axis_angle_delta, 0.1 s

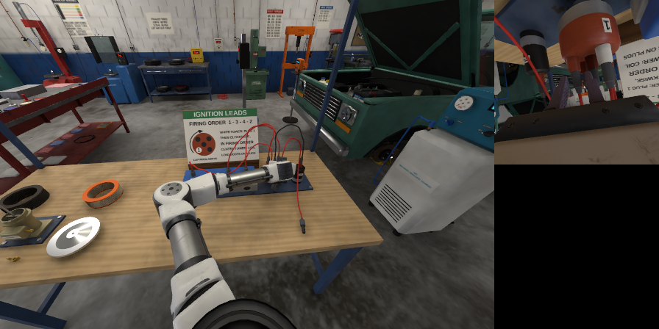R 881 -193 154, 81 -20 -55, 24 97 0, 30. Base. Camera 256 -3 654, 79 -3 -62, -4 -100 0

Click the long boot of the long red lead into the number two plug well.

position: -1.4 0.4 1.0
base: 0.0 0.0 0.0
